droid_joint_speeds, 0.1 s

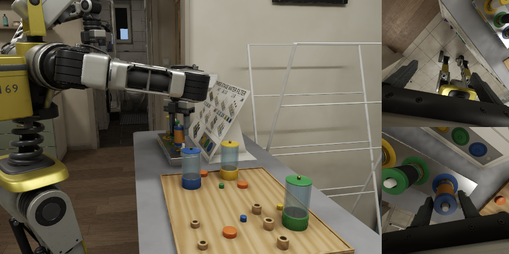R joints 78 36 -82 95 -100 92 49, 465 -150 111, 0 -1 -100, 17 -99 1, 52. L joints 135 49 -100 117 127 -99 68, 320 180 361, 0 0 -100, 0 -100 0, 110. Torso joints 473. Base. Camera -294 -958 414, 69 68 -25, 70 -71 0

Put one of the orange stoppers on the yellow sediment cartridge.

[0.24, 0.10, 0.17, 0.08, 0.25, 0.29, 0.06, 0.53, -0.01, -0.02, 0.00, -0.02, 0.00, 0.00, 0.00, 0.00, -0.001, 0.000, 0.000, 0.00]
